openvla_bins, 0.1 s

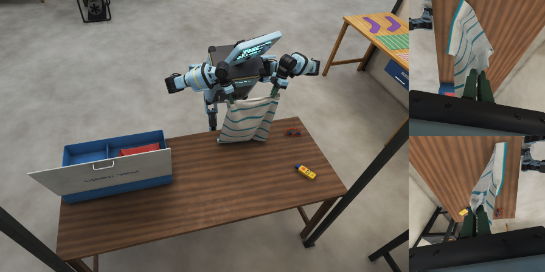R 154 -197 1550, 30 69 66, -21 -62 75, 4. L 397 -236 1593, -27 78 56, 27 62 -74, 5. Base. Camera 1488, 3 -66 -75

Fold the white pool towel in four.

129 135 128 128 128 128 0 129 135 127 127 128 128 6 128 128 128
